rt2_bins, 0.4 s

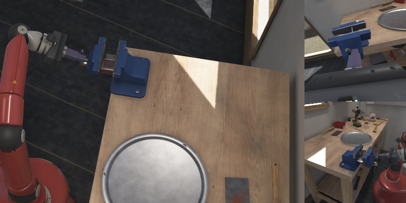R 451 166 979, 65 -66 -38, -71 -71 0, 0. Camera -5 -658 2435, 34 33 -88, 79 -60 8

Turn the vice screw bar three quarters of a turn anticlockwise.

0 112 138 135 128 128 128 255
